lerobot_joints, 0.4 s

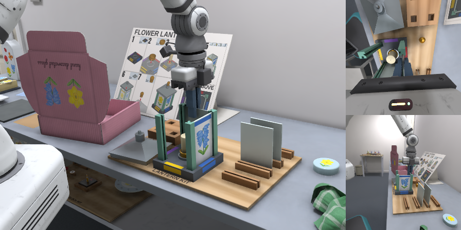R joints 37 39 106 0 35 -96, 478 -318 137, 0 0 -100, 86 -51 0, 5. Torso joints 518. Base. Camera -460 -426 488, 92 16 -35, 15 -99 -6
{"j1.pos": 37.2, "j2.pos": 39.1, "j3.pos": 105.7, "j4.pos": -0.2, "j5.pos": 35.3, "j6.pos": -96.1, "grip.pos": 5, "t1.pos": 518.2, "forward.pos": 0.0, "left.pos": 0.0, "turn_left.pos": 0.0}

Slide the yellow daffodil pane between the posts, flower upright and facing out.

{"j1.pos": 37.1, "j2.pos": 38.0, "j3.pos": 105.7, "j4.pos": -0.3, "j5.pos": 36.3, "j6.pos": -96.0, "grip.pos": 12, "t1.pos": 518.2, "forward.pos": 0.1, "left.pos": 0.0, "turn_left.pos": 0.0}
